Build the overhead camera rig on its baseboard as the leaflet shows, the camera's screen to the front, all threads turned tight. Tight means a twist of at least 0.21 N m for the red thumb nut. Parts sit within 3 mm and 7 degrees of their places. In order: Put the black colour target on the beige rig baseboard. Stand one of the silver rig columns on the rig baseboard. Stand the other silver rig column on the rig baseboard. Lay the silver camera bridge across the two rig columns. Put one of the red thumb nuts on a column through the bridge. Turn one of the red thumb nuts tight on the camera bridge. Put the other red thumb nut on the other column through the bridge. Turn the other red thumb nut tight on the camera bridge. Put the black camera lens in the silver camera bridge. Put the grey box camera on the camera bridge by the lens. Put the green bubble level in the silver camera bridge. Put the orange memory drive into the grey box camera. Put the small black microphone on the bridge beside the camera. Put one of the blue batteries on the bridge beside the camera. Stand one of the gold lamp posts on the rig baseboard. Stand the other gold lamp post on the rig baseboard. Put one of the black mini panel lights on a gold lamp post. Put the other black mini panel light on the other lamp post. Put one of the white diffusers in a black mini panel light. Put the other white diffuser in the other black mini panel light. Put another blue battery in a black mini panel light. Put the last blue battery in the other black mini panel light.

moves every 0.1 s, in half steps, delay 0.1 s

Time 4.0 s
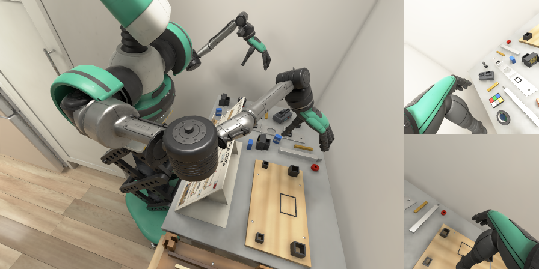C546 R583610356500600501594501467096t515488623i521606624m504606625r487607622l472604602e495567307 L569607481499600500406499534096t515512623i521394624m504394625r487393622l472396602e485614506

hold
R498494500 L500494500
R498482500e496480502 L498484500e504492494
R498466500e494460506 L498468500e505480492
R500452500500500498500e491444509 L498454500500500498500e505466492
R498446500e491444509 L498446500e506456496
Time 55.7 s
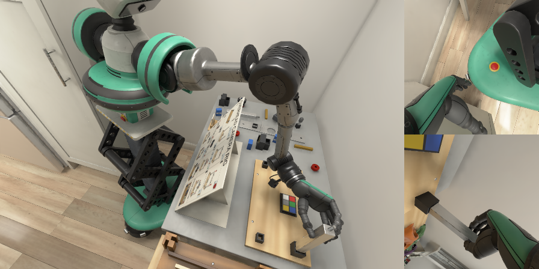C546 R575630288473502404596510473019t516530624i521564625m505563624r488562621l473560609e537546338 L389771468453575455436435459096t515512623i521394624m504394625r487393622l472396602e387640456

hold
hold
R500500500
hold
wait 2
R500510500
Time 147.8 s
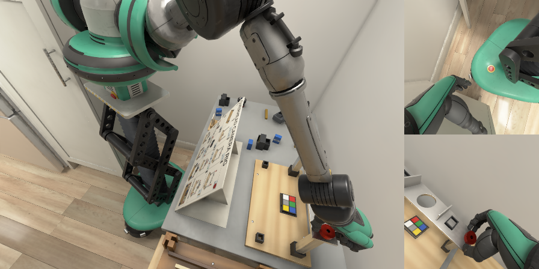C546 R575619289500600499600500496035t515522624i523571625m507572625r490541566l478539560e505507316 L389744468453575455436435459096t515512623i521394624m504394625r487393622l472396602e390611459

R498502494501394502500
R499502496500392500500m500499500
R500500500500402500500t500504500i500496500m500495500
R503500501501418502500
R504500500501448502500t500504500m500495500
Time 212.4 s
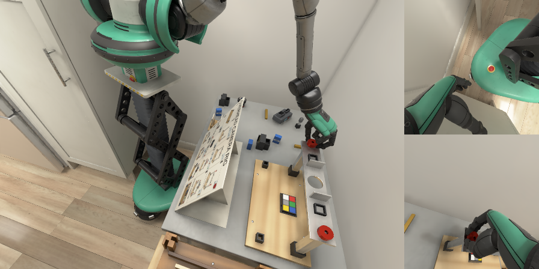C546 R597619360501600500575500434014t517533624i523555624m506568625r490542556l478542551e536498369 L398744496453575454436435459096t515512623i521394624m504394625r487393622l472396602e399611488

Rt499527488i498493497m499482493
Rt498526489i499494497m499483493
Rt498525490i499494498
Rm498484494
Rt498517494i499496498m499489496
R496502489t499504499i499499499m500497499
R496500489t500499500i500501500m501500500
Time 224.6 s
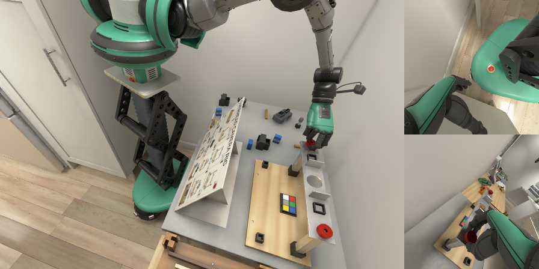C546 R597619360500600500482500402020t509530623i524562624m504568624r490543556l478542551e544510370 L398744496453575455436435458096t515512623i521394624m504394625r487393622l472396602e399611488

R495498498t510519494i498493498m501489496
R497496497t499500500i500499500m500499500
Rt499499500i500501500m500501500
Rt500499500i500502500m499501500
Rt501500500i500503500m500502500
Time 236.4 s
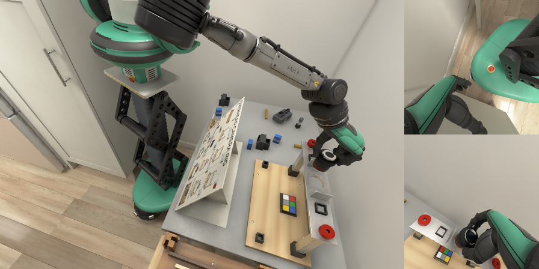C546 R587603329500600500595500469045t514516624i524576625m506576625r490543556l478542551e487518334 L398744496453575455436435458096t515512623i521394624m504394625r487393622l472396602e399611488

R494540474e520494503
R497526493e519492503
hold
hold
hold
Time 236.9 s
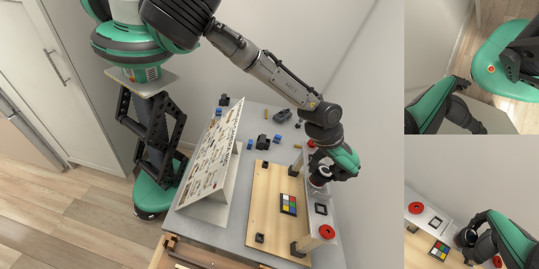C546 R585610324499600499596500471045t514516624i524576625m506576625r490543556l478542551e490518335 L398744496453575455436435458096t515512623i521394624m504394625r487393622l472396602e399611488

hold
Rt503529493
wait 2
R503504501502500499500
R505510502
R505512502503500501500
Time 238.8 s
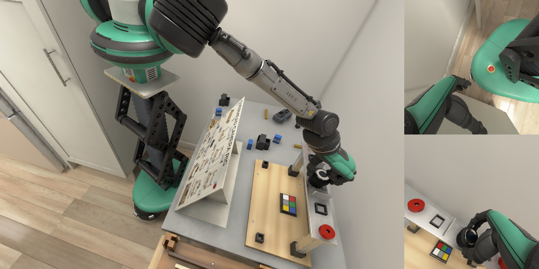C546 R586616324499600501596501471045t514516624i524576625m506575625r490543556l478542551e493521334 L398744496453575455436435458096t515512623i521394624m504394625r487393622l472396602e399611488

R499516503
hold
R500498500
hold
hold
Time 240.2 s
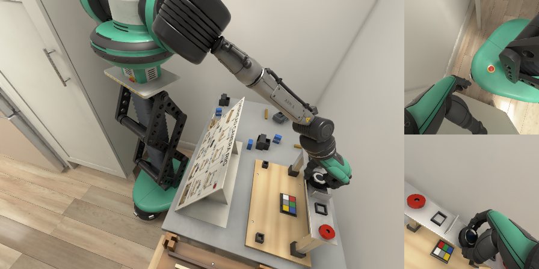C546 R586619324499600501596501471045t514516624i524576625m506575625r490543556l478542551e494523334 L398744496453575455436435458096t515512623i521394624m504394625r487393622l472396602e399611488

R500506500
Rt502522495i499488498m500490497
Rt500508499i500496499m500496499
R500498500t500499500i500501500m500501500
Rt500499500i500502500m500501500
Rt500499500i500502500m500502500
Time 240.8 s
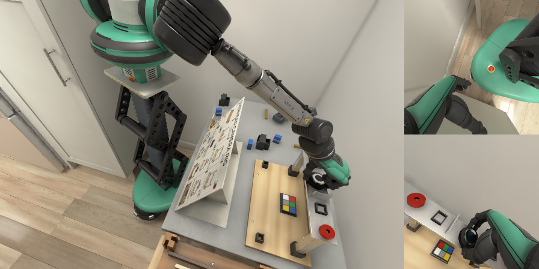C546 R586620324499600500596501471047t515515624i524576625m506576625r490543556l478542551e494523333 L398744496453575455436435458096t515512623i521394624m504394625r487393622l472396602e399611488

Rt500499500i500502500m500502500
Rt500495500i500505500m500506500r500499501l500499501
Rt500493500i500507500m500507500r500499502
R500498500t500495500r500498506l500499504
R500486500t500498500r500499504l500499504e504480505
R500472500t501501500r500497505l501499506e506462510
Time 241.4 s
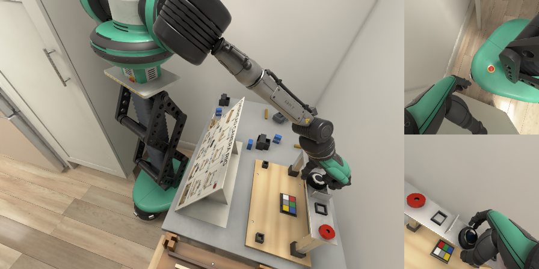C546 R586620324499600501596501471062t514508624i524584625m506584625r490542558l478541552e494523333 L398744496453575455436435458096t515512623i521394624m504394625r487393622l472396602e399611488

R498462501r500498504e503460512
R499464503l501499504e497470508 Le497500499
R500476500r500500502l500500502
hold
Rr500501501l500500501
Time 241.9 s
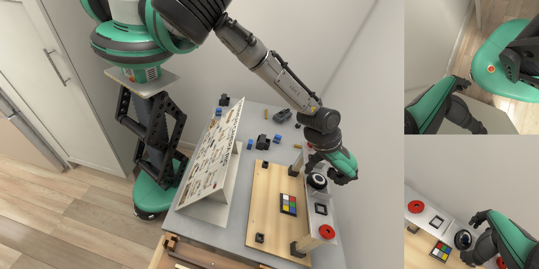C546 R586613324499600500596501471062t515509624i524585625m506585625r490539564l479539559e494515336 L398744496453575455436435458096t515512623i521394624m504394625r487393622l472396602e399611488

Rr500501501
hold
Rt500498500i499503501m500501500r500500502
Rt500492501i498509502m500507501r500497512l501499504
Rt500484500i498516500m499514501r498512541l501500525
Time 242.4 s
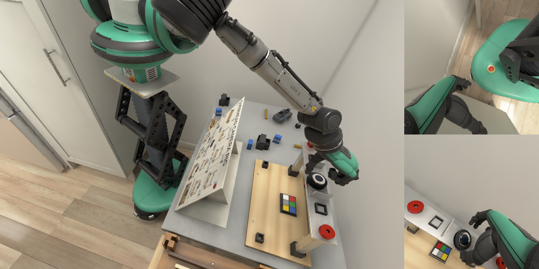C546 R586613323499600501596501471067t515506625i523589626m506586626r490539568l479539561e494515336 L398744496453575455436435458096t515512623i521394624m504394625r487393622l472396602e399611488

Rt500482498i498516498m498519500r497539554l497523546
Rt500487498i498511497m498515499r497565542l492558540
Rr499550519l492563518
Rr500528501l496541499
Ri500501500r500513498l500517494
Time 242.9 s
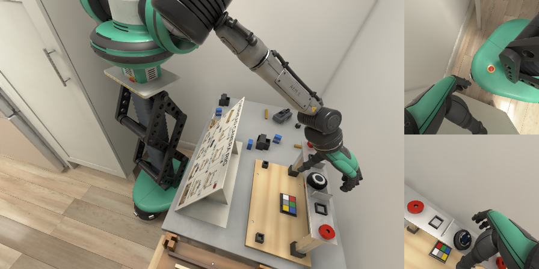C546 R586613323499600501596501471096t515488623i521605624m504606625r487598624l472598605e494515336 L398744496453575455436435458096t515512623i521394624m504394625r487393622l472396602e399611488

R499496503r500509498
R501484508499498498500l500504498
R503472518497492499500t500507501i500493501m500497500r500498499l500499501
R508466542495482498500t500509501i500488501m500492500r500491500l500494503
R511470567494470496500t500509501i500493501m500488500r500488500l500492504
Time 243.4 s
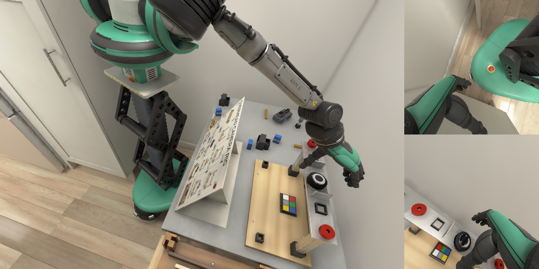C546 R587609326500600499597500474096t515491624i521602625m504605625r487604622l472603603e493514336 L398744496453575455436435458096t515512623i521394624m504394625r487393622l472396602e399611488

R515480582494464496500t500506500i500495500m500495500r500495500l500493503
R515490587492462497500t500504500i500497500m500495500r500496500l500499500
R518496590491462495500t500505501m499500500l500499501
R516498590491460495500t500512501i500493501m500496500e514508499
R516500590493460494500t499500500i501500500m500498500l501497502
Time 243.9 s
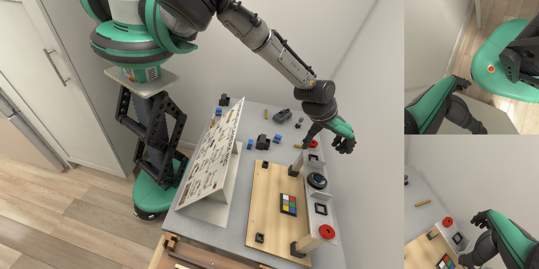C546 R591605347505600493600495506078t515501625i521593625m504595625r487595622l472596606e494511337 L398744496453575455436435458096t515512623i521394624m504394625r487393622l472396602e399611488

R516500590494460496500t500497500i500501500l500499501
R516500588491462495500t500494499
R516500588491462495500
R516500590493462494500l500501500
R516500588491460495500e543502511
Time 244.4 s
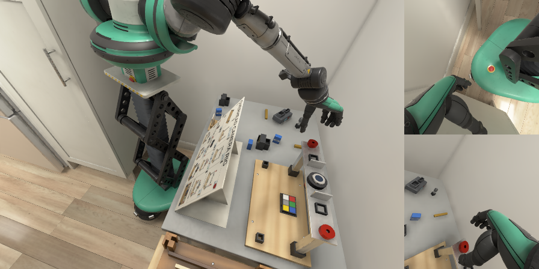C546 R595605369513599489591493541078t515501624i521593626m504593625r487594622l472595607e501513338 L398744496453575455436435458096t515512623i521394624m504394625r487393622l472396602e399611488

R516500588491460495500e544502513
R516500588492462497500e548500518
R516500588494462496500 Le497502497
R516500588493462494500
R518498588491460495500
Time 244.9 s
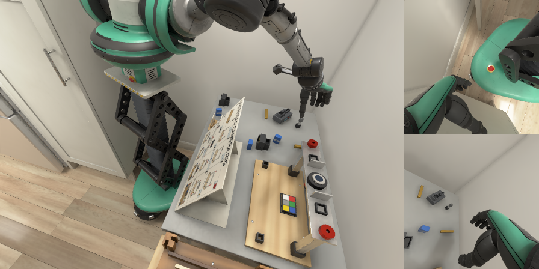C546 R600605394522597488569493572078t515500624i521593626m504593625r487594622l472594608e516513343 L398744496453575455436435458096t515512623i521394624m504394625r487393622l472396602e399611488

R518500588491460495500
R517500586493462494500
R515500587493462494500
R515498587491462495500
R515498587491462495500
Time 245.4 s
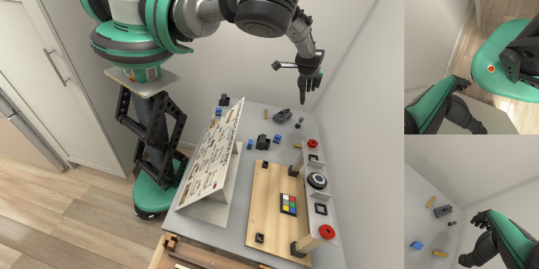C546 R604605414529595490543497590078t515500624i521593626m504593625r487594622l472594608e526517347 L398744496453575455436435458096t515512623i521394624m504394625r487393622l472396602e399611488

R517498586493462494500
R517500586493460494500
R517502586491460495500
R516504584491462495500
R515512580491462495500
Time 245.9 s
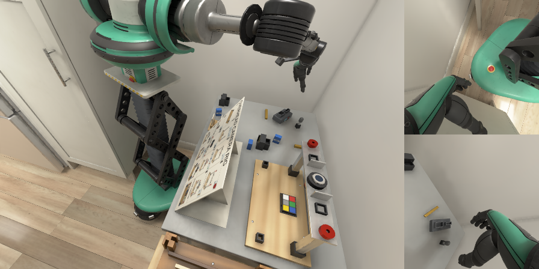C546 R608606437536593494509503600078t515500624i521593626m504593625r487594622l472594608e538530354 L398744496453575455436435458096t515512623i521394624m504394625r487393622l472396602e399611488

R512522573493462494500
R512540562493462494500
R510558552491462493500
R507580538491462493500
R503596525491462495500
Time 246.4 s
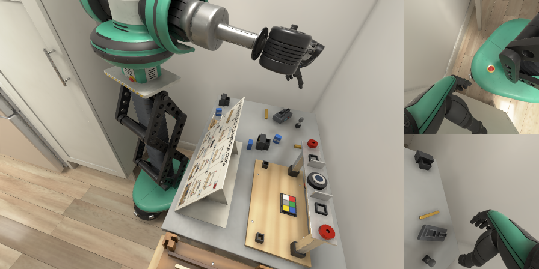C546 R611618454542591502472511595078t515500624i521593626m504593625r487594622l472594608e550547369 L398744496453575455436435458096t515512623i521394624m504394625r487393622l472396602e399611488

R503608512494466496500
R501612504494470496500
R501606497494474496500e504546542
R500592496494480496500
R502570495497488497500
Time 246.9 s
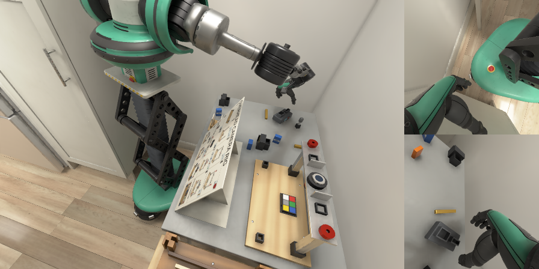C546 R612642456543590508451516586078t515500624i521593626m504593625r487594622l472594608e552559379 L398744496453575455436435458096t515512623i521394624m504394625r487393622l472396602e399611488

R502552493499494498500
R502526495
R501510497
hold
hold
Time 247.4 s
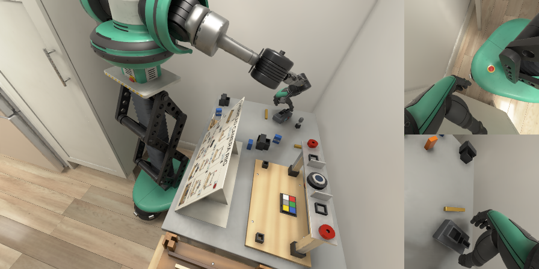C546 R612652455544590509448517583078t515500624i521593626m504593625r487594622l472594608e551565384 L398744496453575455436435458096t515512623i521394624m504394625r487393622l472396602e399611488

hold
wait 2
R498512494
R496526491
R498536490498500501500
R501536491t500504500i500498500m500497500r500497500l500497501
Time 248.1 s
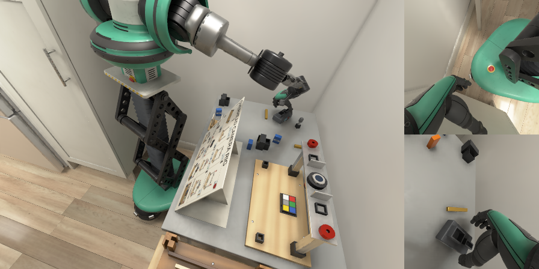C546 R612656453543590509448517583078t515500624i521593626m504593625r487594622l472594608e551567385 L398744496453575455436435458096t515512623i521394624m504394625r487393622l472396602e399611488

R502538493t500510500i500492500m500492500r500492500l500491502
R503538492t500513500i500489500m500488500r500488500l500488501
R502536495t500513500i500489500m500488500r500488500l500490500
R502532495t500511500i500489500m500488500r500488500
R501520497t501504500i500499500m500501500r500496500l500501499
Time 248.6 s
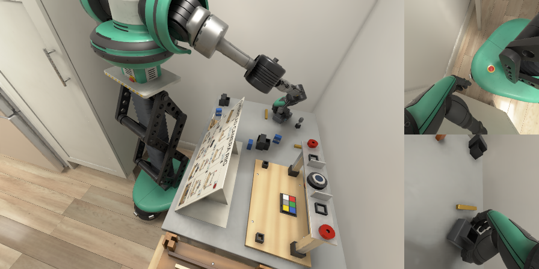C546 R613664452543590508448517583055t514512624i521582626m504581625r487581622l473579610e549572389 L398744496453575455436435458096t515512623i521394624m504394625r487393622l472396602e399611488

Rt501508500i500499500m500501500
Rt501513499i500497499m500499499r500499500l500501500
Rt501513499i500495499r500499500l500498500
Rt502514498i500494499m500496499
Rt502515499i500493500l500498500
Rt502516498i500492500m500496500r501498500
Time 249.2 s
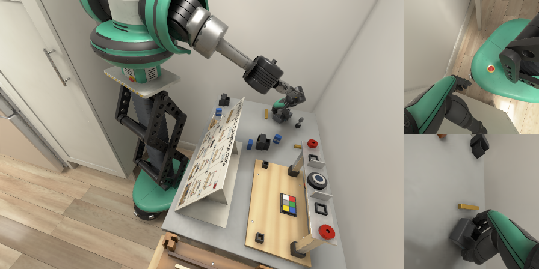C546 R613666452543590509448517583053t514513624i521581625m504581625r487580622l473579609e549573390 L398744496453575455436435458096t515512623i521394624m504394625r487393622l472396602e399611488

Rt502517498m500495500
Rt502518497i500491499
hold
Rt502520497i500490499m500495499r500497500
hold
R500500500t502522497i500489499m501494499
R499482503t502523496i500488499r500497499
R497462503t501524496i500487499m501493499r500496499
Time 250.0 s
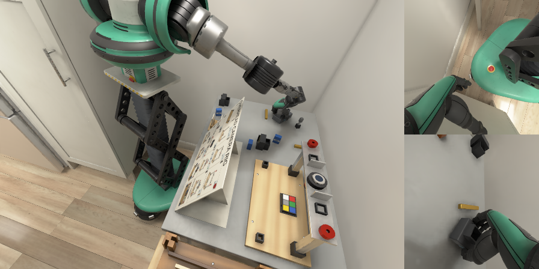C546 R612665452543590508447518583052t516514624i521581625m504581626r488580622l473578609e549573390 L398744496453575455436435458096t515512623i521394624m504394625r487393622l472396602e399611488

R495438493500508500500t500525495i500486498e511450451
R490426476502518499500e508434432 Le497500499
R486420454502528499500t500527494i500484498m500492498
R485418441502534499500
R484422433500538500500t500529493i499483498m500491498
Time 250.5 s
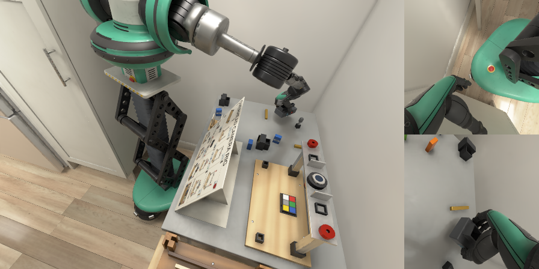C546 R610648444545589501463518591052t516515624i521581625m504581626r487580621l473578609e550556373 L398744496453575455436435458096t515512623i521394624m504394625r487393622l472396602e399611488

R486422432502540499500
R486426432503540501500t500531492i499482497m500490498
R487428434503540501500
R485434435500540500500t500533492i500480497r501495500
R484440433500540500500t500534491
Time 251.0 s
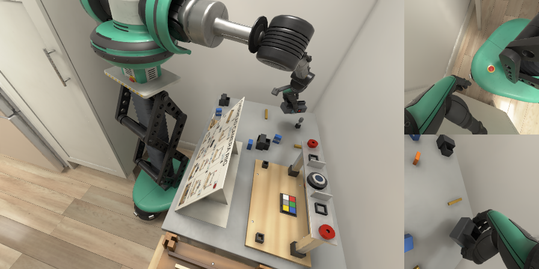C546 R607631428543589487494517598051t516515624i520582625m504581626r487580621l473578609e544539360 L398744496453575455436435458096t515512623i521394624m504394625r487393622l472396602e399611488

R486446432501540502500
R488450432501540502500t500536489i500479496m500489497r500494499
R486458432500540500500e460450475
R486464432500542500500t500537489i499478496m500488497
R486466432502542499500
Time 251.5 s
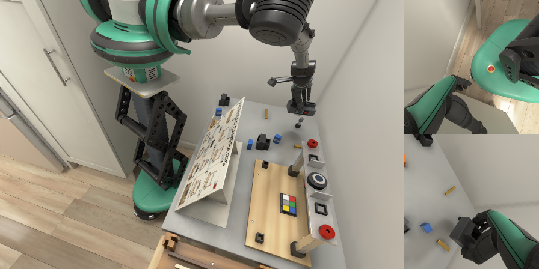C546 R603619410536589473528517594051t516515624i521581625m504581625r488580622l473578609e534522352 L398744496453575455436435458096t515512623i521394624m504394625r487393622l472396602e399611488

R488468432500540500500
R486470432500540500500t500535490i500480496m501489497
R486470432500540500500t500534491i500480497m501489498
R488470432500540500500t499533491
R488470432500540500500i500481497m500490498r501495499
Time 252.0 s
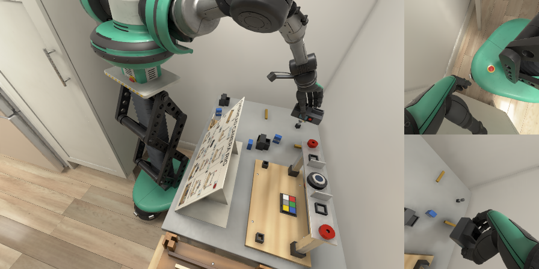C546 R600611390524589462563516576051t515515624i521581625m504581626r487580622l473578609e522513346 L398744496453575455436435458096t515512623i521394624m504394625r487393622l472396602e399611488

R488470432500540500500
R488470432500540500500t500532491
R488472432500540500500t500532492
R488476432500540500500
R487478430500540500500i500482497
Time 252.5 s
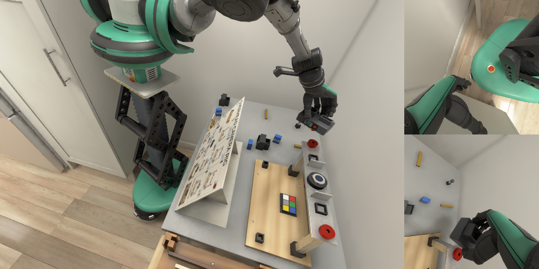C546 R596605373510589457584516553052t514515624i521581625m504581626r488580622l473578609e514509344 L398744496453575455436435458096t515512623i521394624m504394625r487393622l472396602e399611488

R487480430500540500500
R487484430500540500500
R490488431500540500500e480498493
R489490429500540500500
R487494430500540500500
